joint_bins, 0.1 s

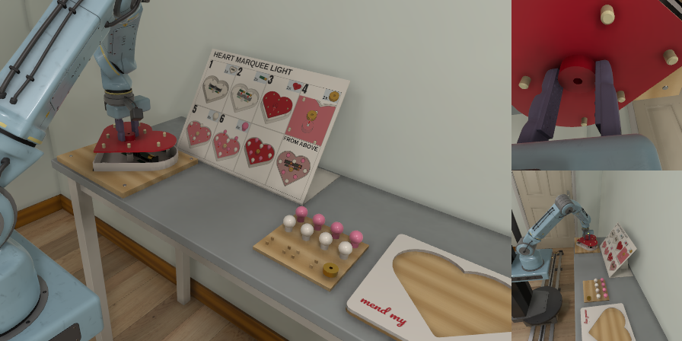R joints 0 42 43 104 -53 58 -44, 504 246 879, 0 -1 -100, -100 1 0, 31. Torso joints 468. Base. Camera -73 -570 1303, 73 50 -47, 60 -80 6

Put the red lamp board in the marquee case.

127 129 127 129 127 126 130 0 128 128 128 128
